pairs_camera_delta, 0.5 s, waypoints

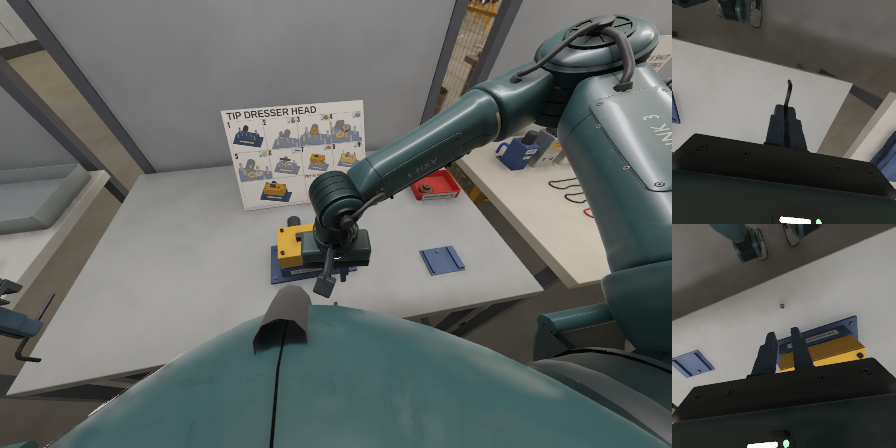R -1 104 452, -1 64 77, -100 4 -4, 20. L -459 153 329, 0 64 76, -98 14 -11, 4. Base. Head -10 50. Camera 1398, 0 -64 -77

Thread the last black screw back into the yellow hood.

R: position x=+0 y=+52 z=+42 rotation rx=+0.6 ry=-42.7 rz=-51.0 | L: position x=+0 y=+0 z=+0 grip=-3 | base forward=+0 left=+0 turn_left=+0.0 | head pan=-0.1 tilt=-0.1
